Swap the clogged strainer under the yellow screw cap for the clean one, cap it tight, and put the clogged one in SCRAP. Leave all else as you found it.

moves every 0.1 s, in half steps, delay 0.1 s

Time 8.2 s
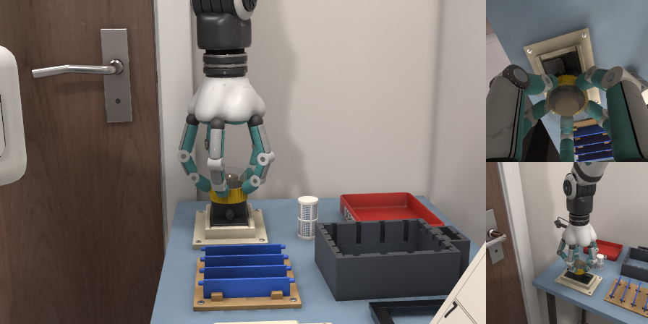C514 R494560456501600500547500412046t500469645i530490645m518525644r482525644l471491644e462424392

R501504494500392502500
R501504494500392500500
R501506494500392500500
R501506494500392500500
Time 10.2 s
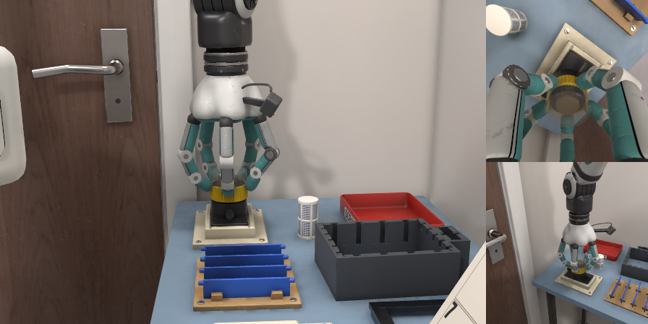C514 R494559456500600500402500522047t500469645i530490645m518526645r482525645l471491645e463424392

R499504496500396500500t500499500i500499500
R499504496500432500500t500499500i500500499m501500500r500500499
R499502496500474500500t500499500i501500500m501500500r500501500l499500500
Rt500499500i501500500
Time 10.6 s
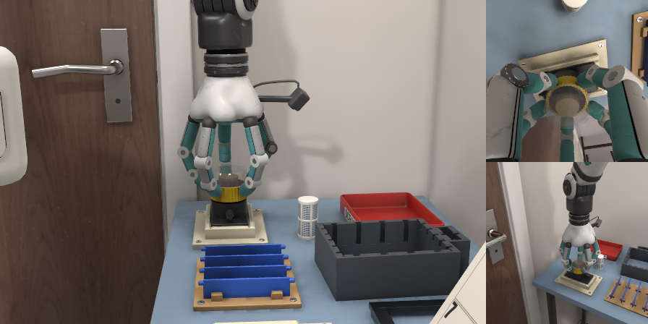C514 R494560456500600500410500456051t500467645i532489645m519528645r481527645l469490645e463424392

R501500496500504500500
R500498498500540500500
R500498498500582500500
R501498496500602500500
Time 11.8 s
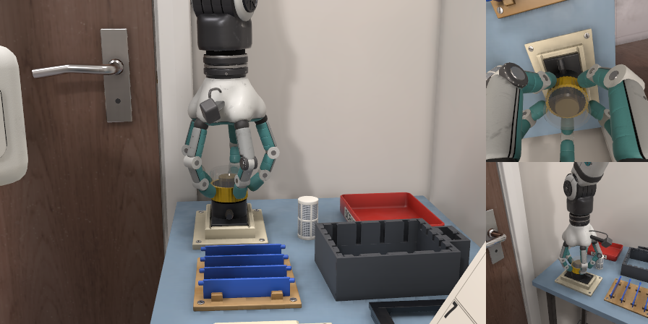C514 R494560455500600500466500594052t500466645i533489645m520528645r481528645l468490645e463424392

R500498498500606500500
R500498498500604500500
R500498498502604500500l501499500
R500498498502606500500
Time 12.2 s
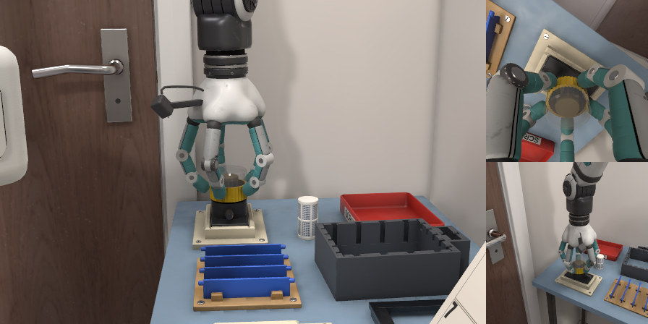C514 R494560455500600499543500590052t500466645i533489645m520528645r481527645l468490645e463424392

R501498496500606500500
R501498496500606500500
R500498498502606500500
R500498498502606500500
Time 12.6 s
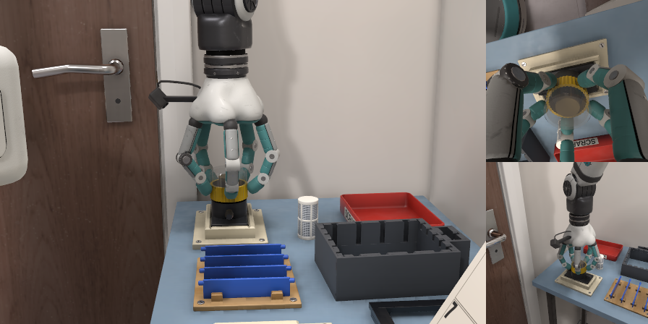C514 R494560455500600500595500532052t500466645i533489645m520528645r481527645l469490645e463424392

R500498498500606500500l500501500
R500498498500606500500
R500498498500606500500t500500499
R500498498500606500500
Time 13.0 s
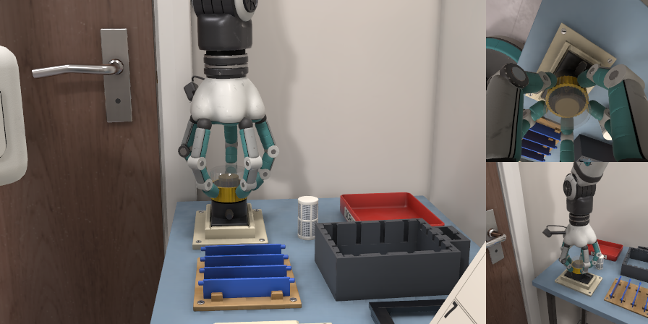C514 R494560455500600500589500454052t500466645i533489645m520528645r481527645l468490645e463424392

R500498498500606500500
R501498496500606500500t500496501i502500501m501502501r498502501l497498501
R501498496500606500500t500496502i499501501m499499501r500499501l497498502
R500498498500604498500t500496502i498501501m499498501r501498501
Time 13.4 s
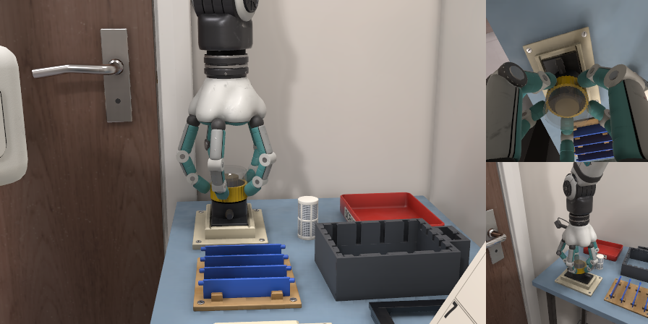C514 R494560455500600499529500404053t500465645i533489645m520528645r480527645l468490645e463424392

R500498498500578498500i497501501m498497501l498499501
R498498498502536500500i496501500m498497500r502497500
Ri495501500m497496500r499500500
R500498498500500500500t500501500i499500500m499499500r500499500l501500500
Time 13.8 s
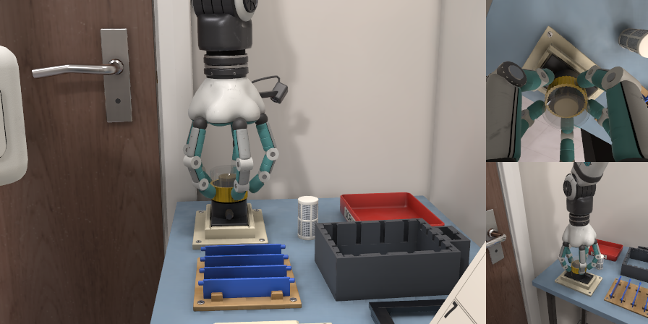C514 R494560455500600500475500403054t500461647i532490647m519526647r481527647l465489647e463424392

Rt500512496i484505493m490487493r509486493l516505494
Rt500522491i472510484m483476484r518475484l530510486
Rt500526487i465512476m478470476r522469477l535512479
Ri466513477m479472478
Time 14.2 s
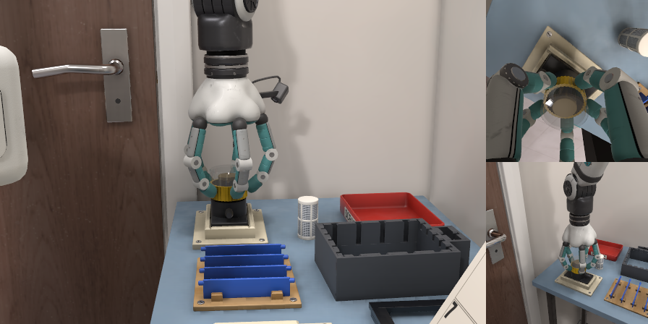C514 R494560455500600500475500403046t500467645i529489646m517523646r482525646l468489646e463424392

R500496498500472500500t500522489
R502496498500430500500i467512479
R504498501502402500500
R504498501502394500500
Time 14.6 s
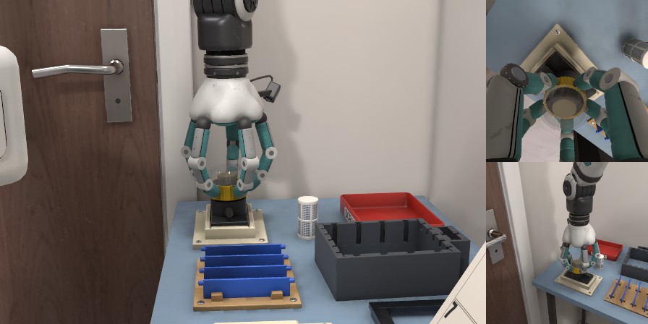C514 R494560455500600499499499400045t500467645i528490645m517523645r482525645l469489645e463424392

R504496501500394500500
R504496503500394500500
R501496504502394500500
R501496504502394500500
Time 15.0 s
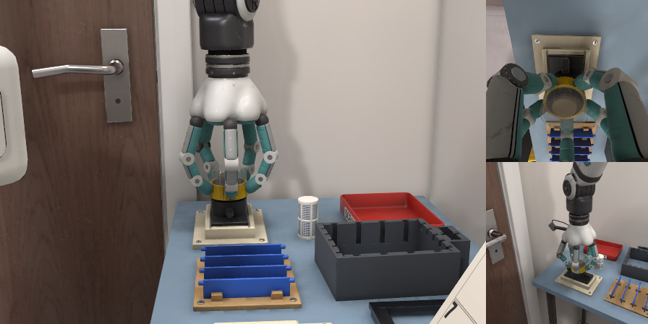C514 R495560456500600499571499430045t500467645i528490645m516523645r482525645l469489645e463424392

R501498504502394500500l534514479
R501498504502394500500
R499496504502394500500
R499496504502394500500
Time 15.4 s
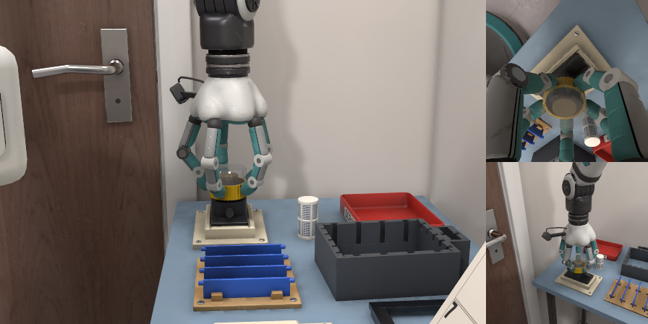C514 R495560456500600499600500502045t500467645i528490645m516523645r482524645l468489645e463425393

R499498504502396500500
R497498504504396501500
R497496504504394501500
R497498504502394500500
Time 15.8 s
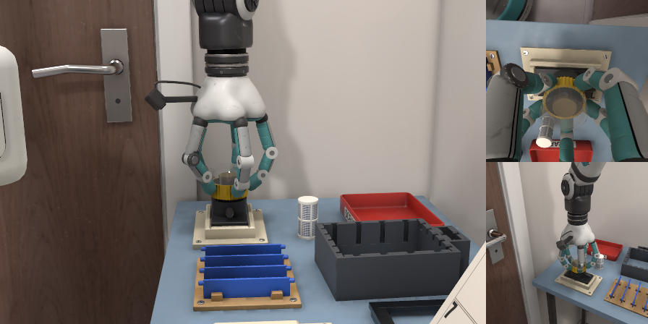C514 R494560457500600499569501572045t500467645i527490645m516523645r482524645l468489645e463425393

R495498503502394500500
R495498503504394501500m481473479r522471478l533515479
R496498501504394501500
R496498501502394500500
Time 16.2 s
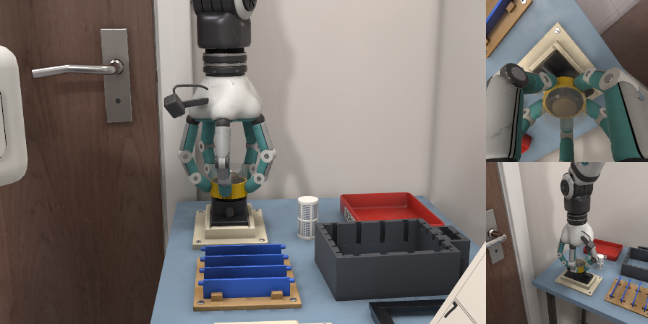C514 R494560457500600499497501600045t500467645i528490645m516522645r482524645l468489645e462424393

R494498499502394500500
R496498499502394500500
R496498497502394500500
R496498497502392502500
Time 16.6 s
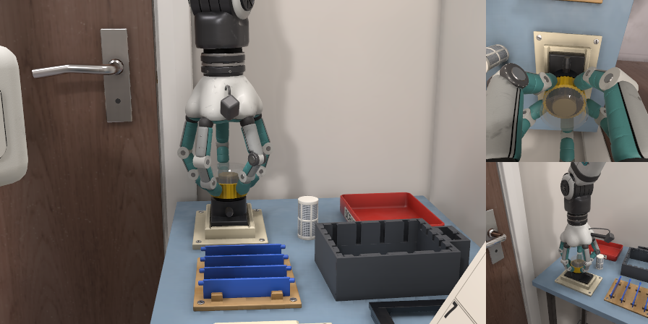C514 R493560456501600499426501567045t500467645i528489645m517522645r483524645l469489645e462424393

R498498498502392502500
R498498498502394502500t500513495i480508491m488484491r513482490l520509491
R498498498502394500500t500501500i498501500m499498500r501498500l502501500
R501498496502394500500t500499500i499500500m500501500r499500500l499500500
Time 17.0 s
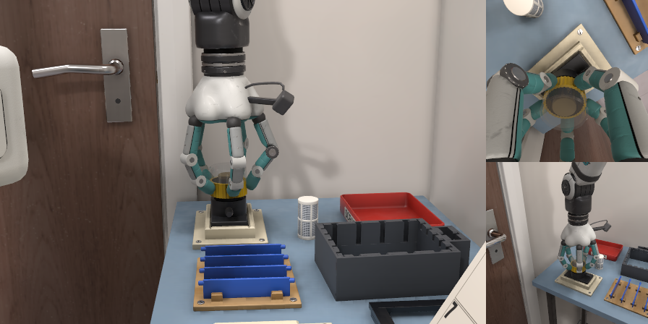C514 R493560456500600499400500494045t500467645i528489645m517522645r483525645l469489645e462424392

R501498496502394502500i500500499r499500500
R502498498500408502500t500500499m499500499r500500499
R500498498500448500500t500499499i500500499m500500499r500500499l499500499
R500498498502482500500r500500499
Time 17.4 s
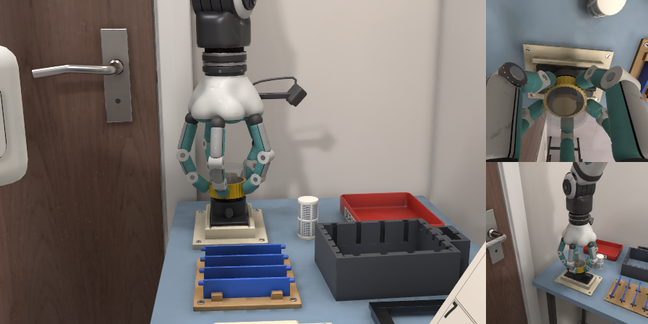C514 R494560455500600499432499427050t500465645i530489646m518525646r481526646l467488646e462423392

Rt500499500l499500500
R500498498500514500500
R500498500500554500500i498499499
R500498502500590500500t500501500
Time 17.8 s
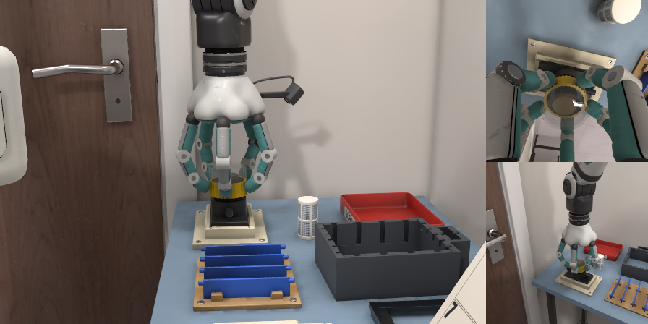C514 R494560455500600500435500424051t500464645i531489646m519525645r481527645l466488645e462423392

R502498502500604500500t500502500
R502498502500606500500t500503500l501500500
R502498500500606500500m498499499r500499500
R500500500500606500500m497499499
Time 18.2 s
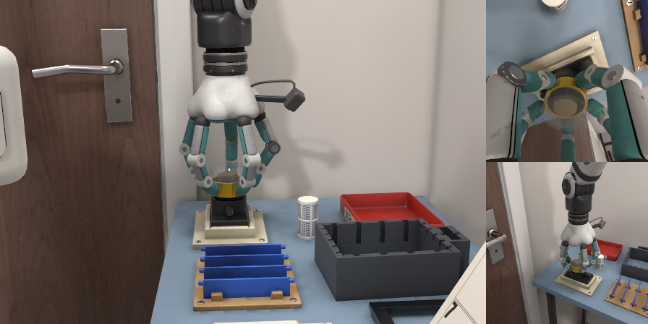C514 R494559456500600499401500487051t500466645i531488645m520525645r481527646l466488646e462424392

R500500498500606498500i498501500
R500498498500606498500m496498499
R500498498502606500500
R500498498502606500500
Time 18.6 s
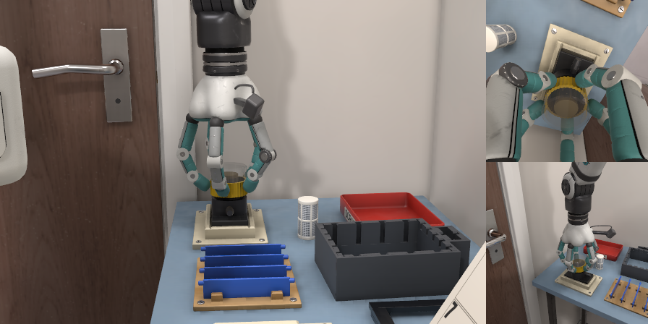C514 R494560456500600499421501562050t500466645i530488645m520525645r481527646l467488646e462424392

R500498498500606500500i498502500m496498499r501498500
R500498498500606500500
R500498498502606500500i499502500
R500498498502606500500t500502499
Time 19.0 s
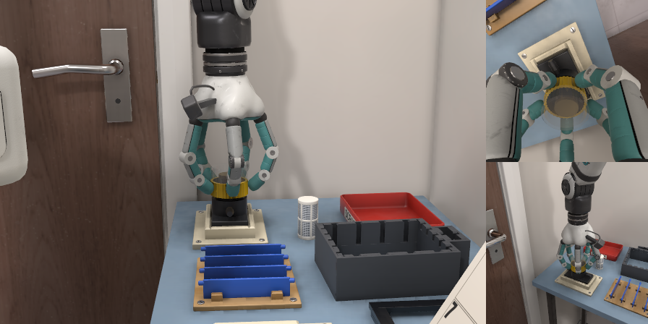C514 R494560456500600500489500599050t500466645i530488646m519525645r480527646l467488646e462424392

R500496498500606500500
R500498498500606500500r502499499
R500498498500606500500
R498498498502606500500i499501499
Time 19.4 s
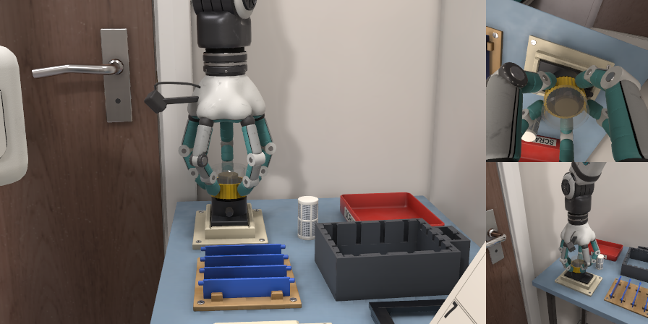C514 R494560456500600500564500577050t500466645i530489646m518525645r480527646l466488646e462424392

R498496498502604500500t500502500l500501500
R501496496500604500500r503499499
R501498496500606500500m498497499
R500498498502606500500r503498499
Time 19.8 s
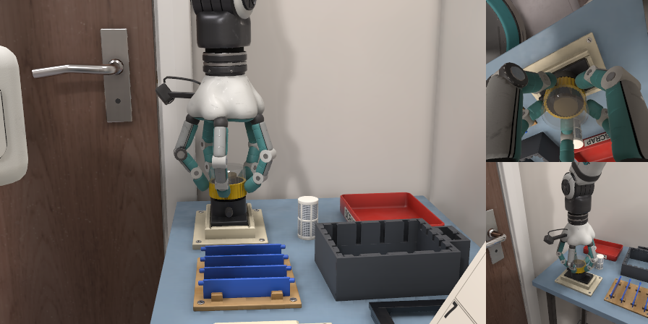C514 R494560456500600500600500509050t500466645i530489645m518525645r480527646l466489646e462424392

R500498498502606500500t500502499
R500498498500606500500m497497499l501499500
R500498498500606500500r502497499
R498498498502606500500t500502499
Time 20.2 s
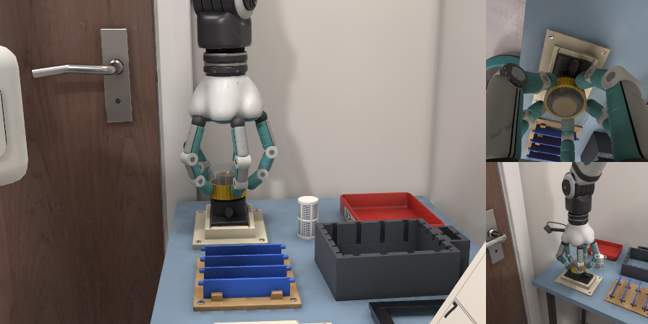C514 R494560456500600500576500435050t500467645i530489645m519525646r481528646l466489646e462424392

R498498498502606500500t500497501i502501501m499500500r499499500l500500501
R498498500500606500500t500496502m500502501r498500501l503501501
R500498500500604500500i503500502
R500498498500570500500i502500501l505502500
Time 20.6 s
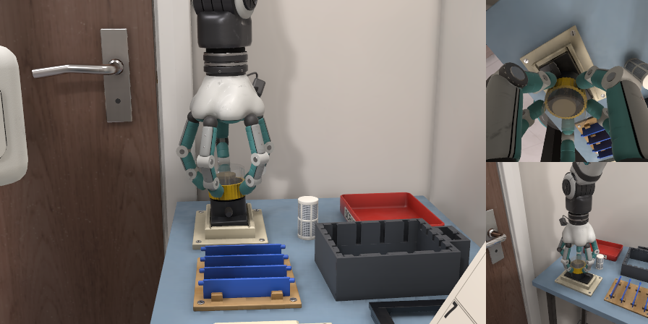C514 R494560456500600500506500400053t500465646i531490646m520526646r480529646l466489647e462424392

R498498498500528500500m499500500l505502500
Rt500503499i495501498m496496498r503495498l504502498
Rt500514495i481506492m487483491r512483492l518506491
Rt500523490i469510483m479473482r519473483l530510482
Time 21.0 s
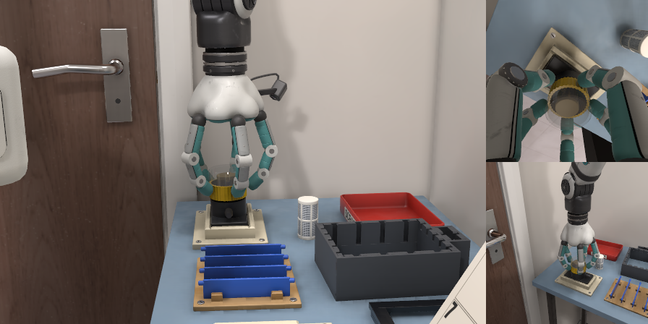C514 R494560456500600499475500403056t500463646i532490647m522528647r480529647l470490647e462424392

Rt500524488i465512478m476469477r522470478l535512477
R500498498502484500500
R500496498502444500500t500521489i466513478r521472479
R500496498500408500500
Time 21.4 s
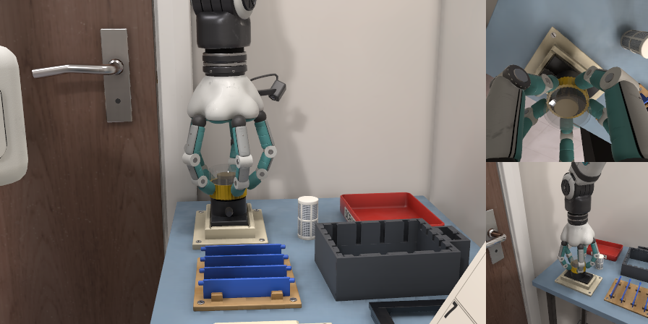C514 R494560456500600500480500402047t500470644i529489646m520525646r481525645l472490646e462424392

R500496498500396500500m478470478l534513478
R500496498502394500500r522472479
R501496496502394500500
R501496496500394500500
